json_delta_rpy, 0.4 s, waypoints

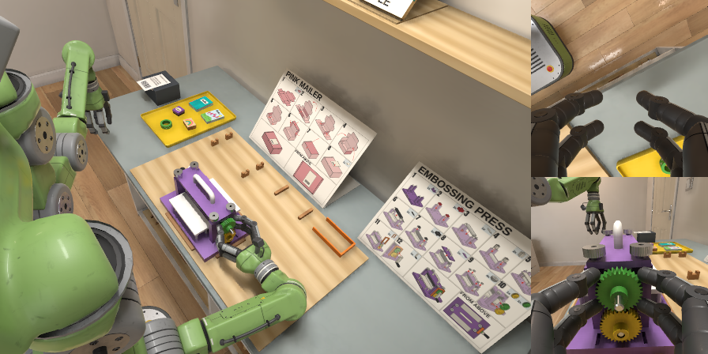R 418 -23 108, 1 100 -5, 100 -1 -1, 37, tips 19 -27 146, 18 26 146, -18 26 146, -18 -27 146. L 301 554 114, 0 -1 -100, 50 87 -1, 34, tips 19 25 147, 18 -25 147, -18 -25 147, -18 25 146. Base. Camera 120 -441 895, 47 48 -74, 78 -62 9

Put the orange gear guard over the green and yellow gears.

{"right": {"position": {"x": -0.2, "y": 0.1, "z": -0.1}, "grip": 0.46, "thumb": {"thumb_x": -1.0, "thumb_y": -10.0, "thumb_z": 1.0}, "index": {"index_x": 0.0, "index_y": 10.1, "index_z": 1.3}, "middle": {"middle_x": 0.0, "middle_y": 10.9, "middle_z": 0.7}, "ring": {"ring_x": 0.0, "ring_y": -10.3, "ring_z": 1.1}}, "left": {"position": {"x": -0.1, "y": -0.1, "z": 0.1}, "index": {"index_x": 0.0, "index_y": 0.1, "index_z": 0.1}, "middle": {"middle_x": 0.0, "middle_y": -0.1, "middle_z": -0.1}, "ring": {"ring_x": 0.0, "ring_y": 0.1, "ring_z": -0.1}}, "base": {"forward": -0.1, "left": 0.2, "turn_left": 0.0}}
